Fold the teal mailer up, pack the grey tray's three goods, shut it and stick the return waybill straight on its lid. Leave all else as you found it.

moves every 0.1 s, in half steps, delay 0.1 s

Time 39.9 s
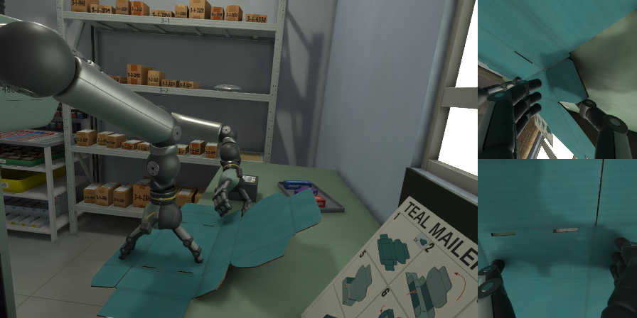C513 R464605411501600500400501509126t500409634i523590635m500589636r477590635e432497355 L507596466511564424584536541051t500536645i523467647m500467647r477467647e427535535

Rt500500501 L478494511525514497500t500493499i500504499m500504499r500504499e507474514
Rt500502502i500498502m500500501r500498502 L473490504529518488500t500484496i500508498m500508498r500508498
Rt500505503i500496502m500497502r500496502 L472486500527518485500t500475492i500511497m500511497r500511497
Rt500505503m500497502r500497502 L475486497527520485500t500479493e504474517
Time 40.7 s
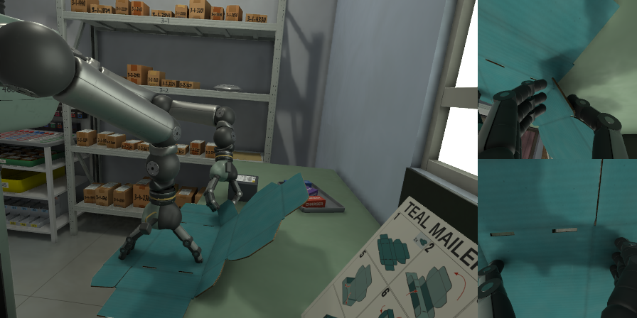C513 R464605411501600500400501509126t500408634i523590636m500590636r477590636e432497355 L497594468506587451596509528036t500527644i523474647m500474647r477474647e430525539

L484490487525520486500t500508502e517476490
L483492484525520486500e522466487
Rt500505504 L481492482528522490500t500501500e527460476
Ri500498501 L483492478529520492500t500498500e532456463
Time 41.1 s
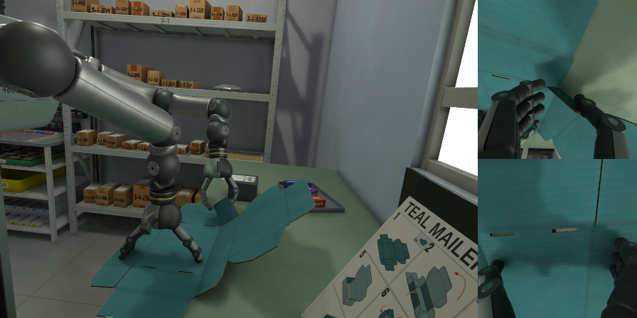C513 R464605411501600500400501509126t500408634i523589636m500589636r477590636e432497355 L494592466509594468599494512048t500537647i523472647m500472647r477472647e433519538

Rt500505503m500498501r500498501 L484492474529520492500t500496499e533456455
Rt500504503i500499501m500499501r500499501 L484492470529520492500t500495499e532460446
Rt500503502 L485494462528518494500t500494499e534458432
Ri500499501 L491502447526514500500t500494499e535458406
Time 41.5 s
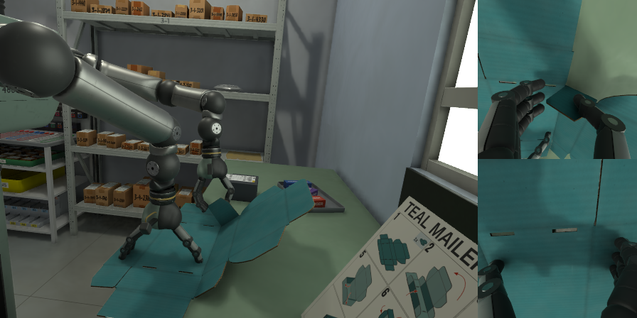C513 R464605411501600500400501509126t500408634i523590636m500590636r477590636e432497355 L491590461511599487599488495045t500535646i523472647m500472647r477472647e440510529

Rt500502502m500499501 L499514433522508504500t500494499e531464385
Rt500501501r500499500 L510528431512502507500t500495499e522474386
R497510497i500501500m500500499r500500499 L521536442504500506500t500497499e511492403
R494488498500500506500t500501501 L517524468e503506445
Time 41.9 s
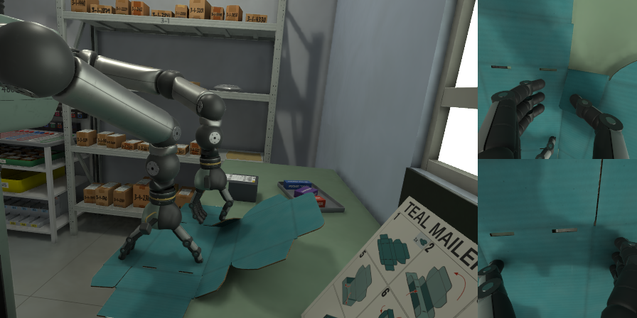C513 R464605411501600500400501509126t500408634i523590636m500590636r477590636e432497355 L492594447508600500599492489039t500529645i523472647m500472647r477472647e446502507

R486464499497500501500r500501500 L503506486e503498477
R466458499497500486500m500501500 L477482476e504478484
R445466502496500473500t500499499i500500499m500502500r500501500 L459464458t500501500e502462479
R436472503496502466500m500501500 L466472467500500500500
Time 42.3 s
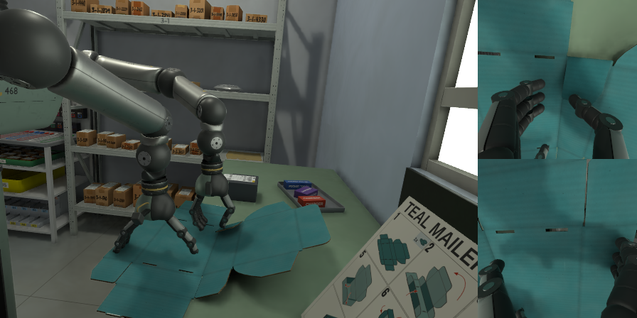C513 R459599411508600499401508509126t500409635i523591636m500590635r477591636e431494352 L491594441507600499599493489038t500528644i523472647m500472647r477472647e447500500

R441478502498502467500 Lt500502500
R467488502499502480500
R490496503
hold
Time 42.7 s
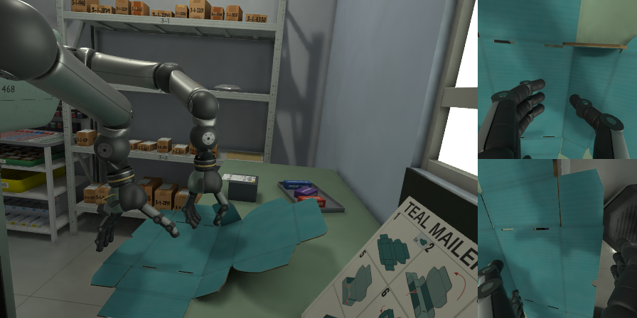C513 R450595411527596497404527511126t500408634i523591635m500591636r477591636e430492348 L488592438507600500599493489040t500529644i523472647m500472647r477472647e447497498

hold
hold
hold
R497498503 L497496501
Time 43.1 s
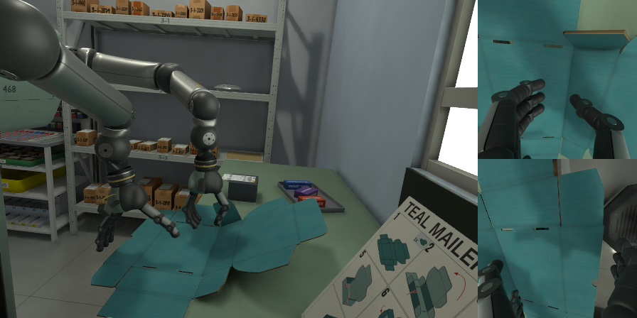C513 R450595411527596497404527511126t500407633i523591635m500591636r477591636e430491349 L488592438507600499599493489040t500529644i523472647m500472647r477472647e447497498

R497498503 L497496503
hold
hold
hold
R490510503497500486500t500502502i500498502m500496503r500496503 L494516510500500504500e500504496
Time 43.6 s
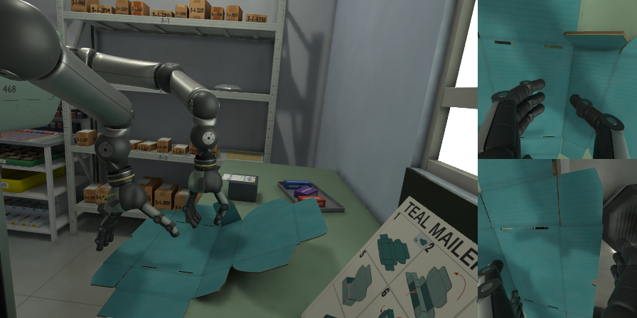C513 R450595412527596497404527511126t500407633i523591635m500591636r477591636e430491349 L488592439507600499599493489040t500529644i523472647m500472647r477472647e447496498

R485524505494500472500t500506505i500494505m500493505r500493505 L490532520501500507500e500502496
R481528505494500467500t500509507i500491507m500490507r500490507e516530547 L490536526501502509500e497510501
R483524504496500466500t500511507i500489507m500489507r500489507e516530552 L490534524499502508500e497518501
R488516502496500466500t500512508i500488508m500488507r500488507e513528559 L493530517500500506500
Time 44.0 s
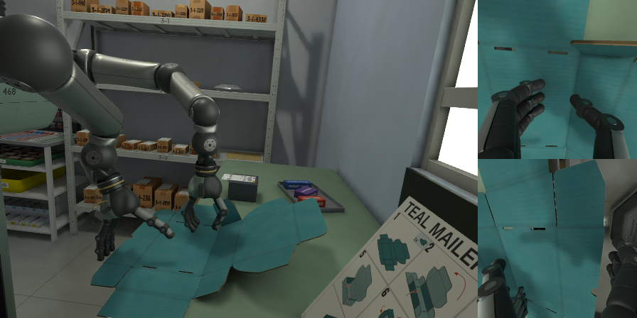C513 R448599412542591495410542510126t500412637i523586639m500585640r477585640e432496355 L487597442503600500599497488040t500529644i523472647m500472647r477472647e447497499

R491508501496500468500t500513505i500488505m500488504r500488504e516518578 L495524507
R495496502495500470500t500512503i500488503m500489502r500489502e518502600 L497518501
R495490502496500473500t500511502i500489501m500490501r500490501e515482624 L497520503
R497486503499500482500t500504500i500490500m500491500r500491500e504460614
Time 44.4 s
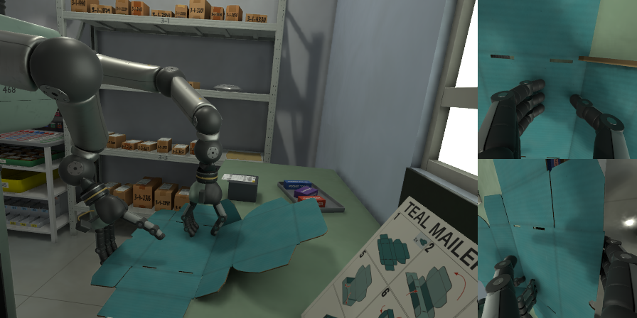C513 R447601413562578493423563508126t500426644i523571647m500570646r477570646e436499372 L486602444499600500599500488040t500529644i523472646m500472646r477472646e447500498

R500480500i500495500m500495500r500495500e500454571 Lt500500501
R504474495499502508500t500502500i500501500m500501500r500499500e499446493 Lt500500501e499514497
R511466494502502522500t500506500i500502500m500502500r500501500e500432420 L497520501
R524460494504502532500t500509500m500501500
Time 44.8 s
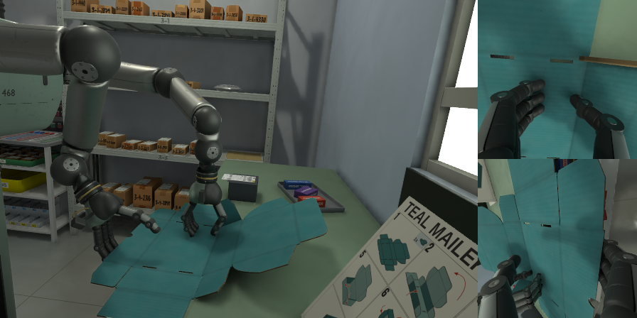C513 R446597413567574492426567508115t500430645i523564646m500564646r477563646e436490387 L486602444500600500599500488040t500530644i523472646m500472646r477472646e447501498

R534460496505500536500t500505499 Li500500501m500500501
R546460499507498537500t500503500 Lt500501501
R554464500506498539500t500502500r500498501
R564476497506500539500 Lr500500501
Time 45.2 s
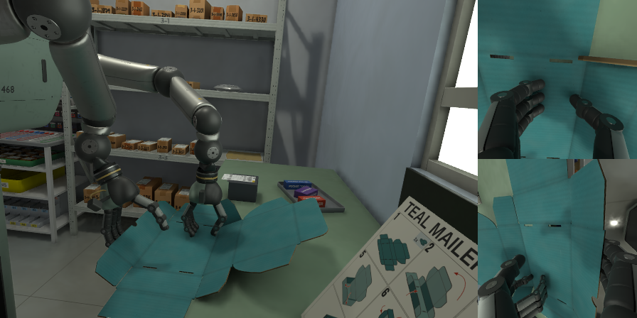C513 R452590411547588493412547509111t500438645i523567646m500567646r477566646e433476364 L486602444500600500599500489040t500529645i523472646m500472646r477472646e447500498

R571488496509500538500
R575500495507500535500 Lt500502501
R576514494506500533500r500497501e509522514 Li500500502
R571530496506500528500r500497501e514530529
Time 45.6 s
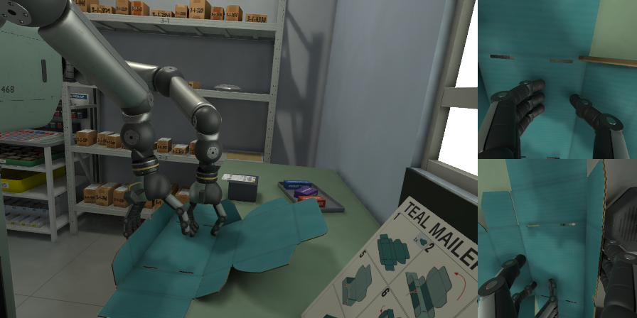C513 R465588410521598496403521510111t500439645i523568646m500568645r477568646e431474356 L486602444500600500599500489040t500529645i523472646m500472646r477472647e447500498

R560538496506500522500t500500501i500496502m500495502r500495502
R538526498504500512500t500502501i500494502m500494502r500494502
R510506502502500501500t500502501 Li500499501m500499501
R479484504501500487500
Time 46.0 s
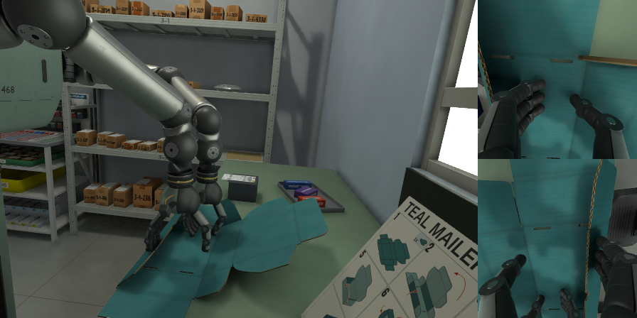C513 R475594409503600499401503511111t500439645i523568646m500568646r477569646e433480363 L486602444500600500599501489039t500529645i523472647m500472647r477472647e447500497

R451470504500500478500i500495501 Lr500499500
R436474494499500480500m500496501
R434488478498500484500
R439502463499500487500 Lt500503501
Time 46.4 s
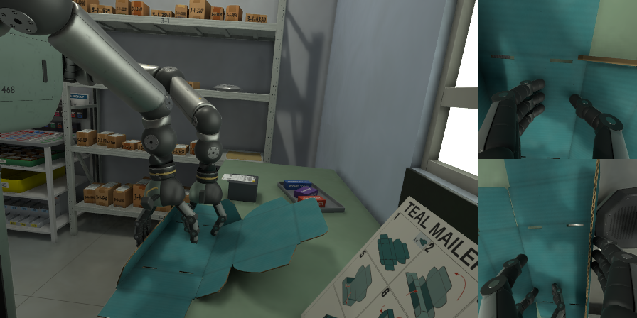C513 R467590409514599498401514510105t500441646i523564647m500563647r477564647e431476356 L486602444500600500599500489039t500529645i523472647m500472647r477472647e447500498

R446512451501500492500t500502500i500498500m500498500r500498500
R460514439t500504500i500497500m500497500r500497500e472520431
R476514430499500502500t500505500i500497500m500497500r500497500e465532421
R487512426500500504500t500497499i500499499m500500499r500500499e459528424 Li500499501
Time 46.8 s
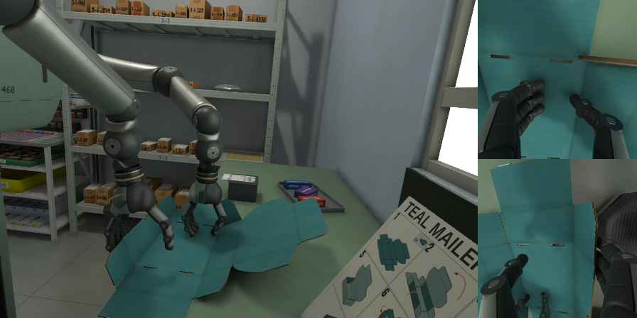C513 R456591398521598498403521510100t500443646i523562647m500561647r477561647e425476342 L486602444500600500599500489039t500529645i523472647m500472647r477472647e447500498

R497508428500500504500t500496499i500498499m500498499r500498499e458524432
R522498446500500506500t500505500i500496500m500496500r500497500e472520457
R549490470501500509500t500498499i500499500m500499500r500500499
R565484500500500511500r500499500
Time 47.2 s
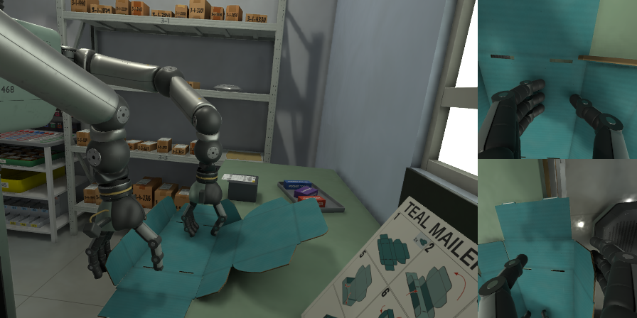C513 R456593383517598498402517510098t500442646i523558646m500558647r477559647e417482328 L486602444500600500599500489039t500529645i523472647m500472647r477472647e447500498

R567482527500500511500
R556486553502502512500 Lt500504500m500498500
R538492567502502512500r500497500
R516502573500500511500 Li500498501
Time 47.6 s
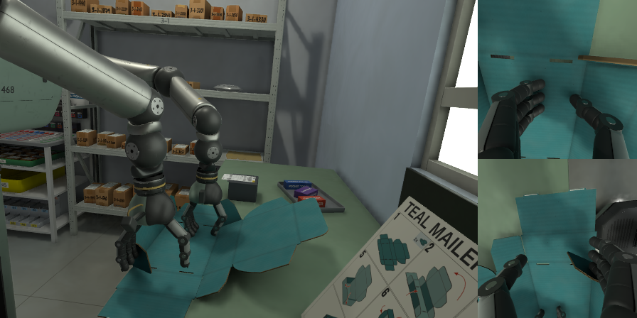C513 R469590387509600499401509511099t500441645i523558647m500558647r477559646e423482337 L486602444500600500599500489040t500529645i523472647m500472647r477472647e447500498

R496510576501500509500
R473520567501500507500 Lt500504501
R461522554500502504500r500500501 Lr500499501
R470516531 Lm500498501
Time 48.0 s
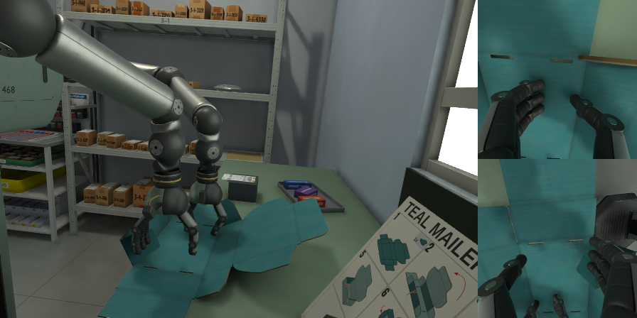C513 R468592403502600499401502510100t500440645i523558647m500558647r477557646e430485350 L486602444499600500599501489040t500530644i523472646m500472646r477472646e447500497

R493504508
R522484478r500501500e498484499 L497520503t500504502
R541470456 Lr500498501
R537466439502500501500r500502499
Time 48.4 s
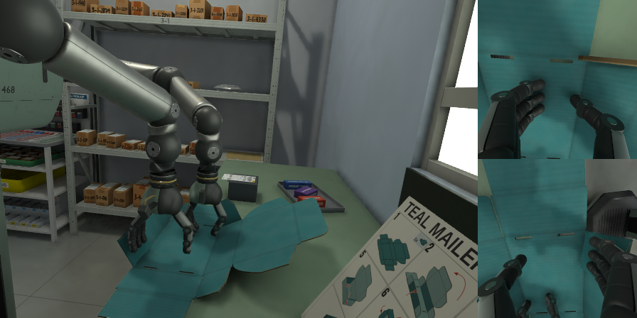C513 R466592405501600499401501511100t500440645i523558647m500558647r477557647e430485351 L486602444499600500599501489040t500530644i523472646m500472646r477472646e447500498

R520472428
R501480423500500496500
R485486429499500493500
R485492457
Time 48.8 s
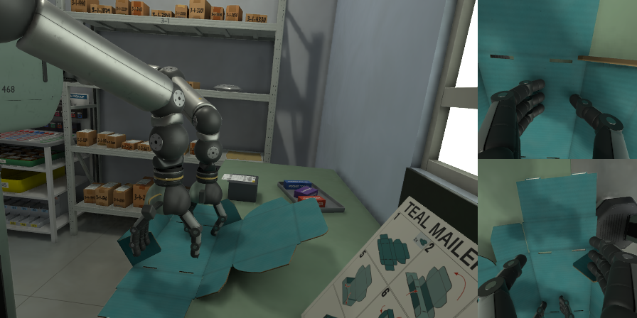C513 R471586390502600500401502511100t500440645i523558647m500558647r477558646e426481341 L486602444500600500599500489040t500529645i523472646m500472646r477472647e447500498

hold
Lt500505501
hold
hold
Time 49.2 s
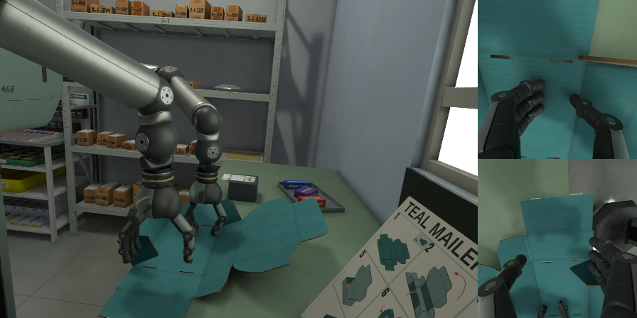C513 R470585384504600500401504511100t500440645i523558647m500558647r477558646e422480336 L486602444500600500599500489040t500529645i523472646m500472646r477472647e447500498

hold
R502500501
R504502501 Lt500506501
hold
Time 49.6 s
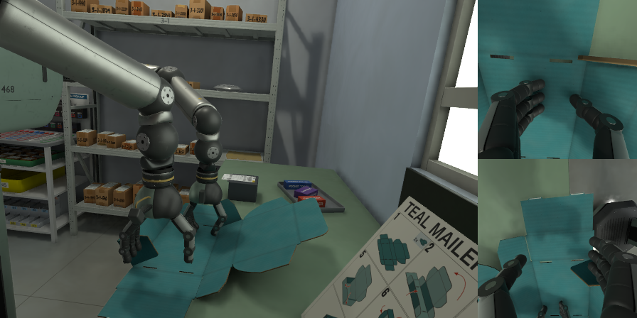C513 R470585384504600499401504511100t500440645i523558647m500558647r477558646e423480336 L486602444500600500599500489040t500529645i523472646m500472646r477472647e447500498

Lm500499501
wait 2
R511502494511510500500t500504500i500496500m500497500r500496500
R525508486523520501500t500507500i500493500m500493500r500492500
R527512481528524500500t500510500i500490500m500490500r500489500 Lm500498501
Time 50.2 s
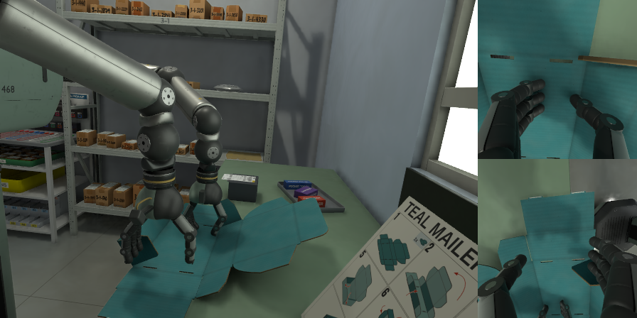C513 R471586384504600502401503514099t500441645i523558647m500557647r477558646e422481335 L486602444500600500599500489040t500530645i523472646m500472647r477472647e447500498

R527512481528526500500t500510500i500489500m500489500r500489500
R526510483528526500500t500508500i500489500m500489500r500489500
R527510481529526498500t500506500i500489500m500489500r500489500
R527510481527524498500t500506500i500489500m500489500r500488500
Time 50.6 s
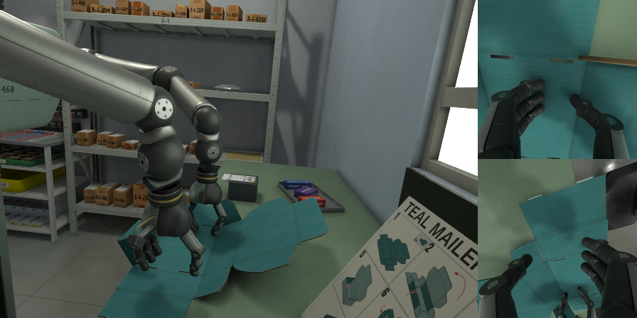C513 R477588380505597523406497533077t500451645i523545647m500545647r477545646e416487326 L486602444500600500599500489040t500530645i523472646m500472647r477472647e447500498

R526512478526524500500t500507500i500488500m500488500r500488500 Li500498502
R525510480528524500500t500508500i500489500m500489500r500494500
R525512480528524500500t500509500i500495500m500495500r500495500 Lt500506501
R527514485527524502500t500511500i500496500m500496500r500496500
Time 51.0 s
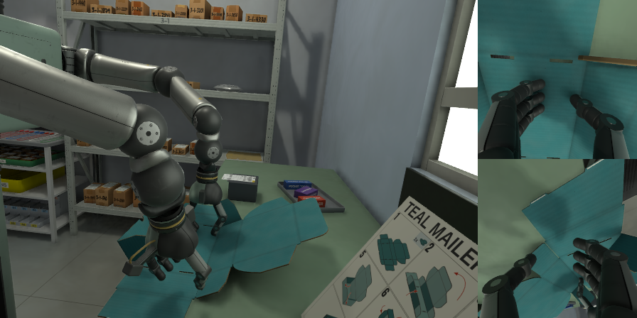C513 R483590376511591541414489549057t500458645i523532647m500532647r477532646e411494320 L486602444499600500599501489040t500530645i523472647m500472647r477472647e447500498

R529516488528522505500t500501500i500499500m500499500r500499500
R533520492529520507500t500507499i500494499m500494499r500496499
R538522498530518510500t500501500i500499500m500499500r500499500 Li500497501
R536524501530516510500t500505500
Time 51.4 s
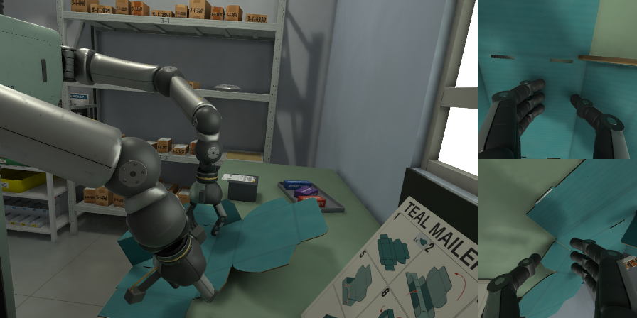C513 R490594373516580557424473559046t500464645i523528646m500528647r477529646e409502319 L486602444499600500599501489040t500530645i523472647m500472647r477472647e447500498

R533522509529514509500i500499500m500499500r500499500 Lm500497501
R524514537522512509500t500513497i500494498m500494498r500494499
R512504563510506506500t500502500i500501500m500501500r500500501
R497494555494494500500r500501501
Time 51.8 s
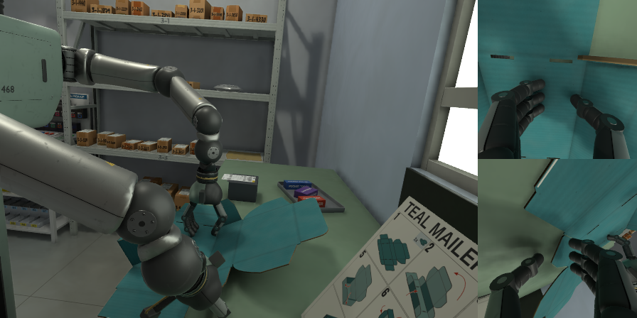C513 R497598376517568571433455559037t500470644i523525646m500525646r477527646e414512327 L486602444499600500599501489041t500530645i523472647m500472647r477472647e447500498

R486486531481486494500
R479482515474482494500
R477482510473478493500e512450503 Lt500504501
R479484509471476491500
